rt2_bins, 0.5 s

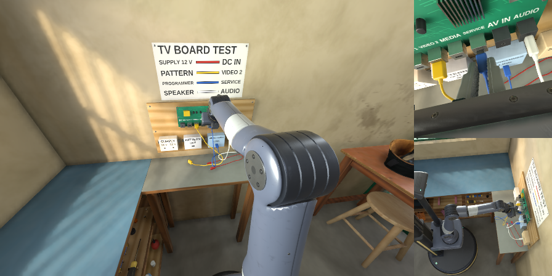R 659 31 1037, 71 1 -71, 0 -100 -1, 16. Base. Head -8 32. Camera 29 141 1358, 84 -12 -53, -14 -99 0

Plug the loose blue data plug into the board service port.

0 139 128 128 128 128 128 255 128 128 128 128 128
